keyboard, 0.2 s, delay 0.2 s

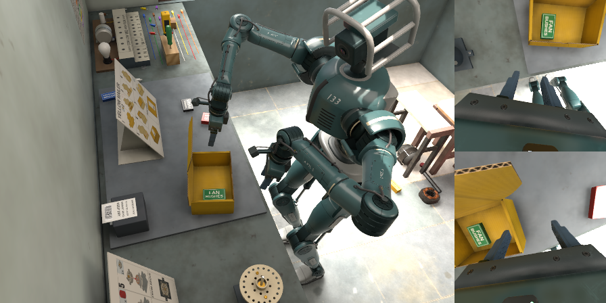R -42 1008 998, -18 98 -1, 1 1 100, 83. L 138 937 727, -25 97 4, 13 -1 99, 44. Base. Camera 1148, 1 74 67, 100 -2 0

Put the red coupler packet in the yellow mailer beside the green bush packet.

R> d1 f2 w54 e1
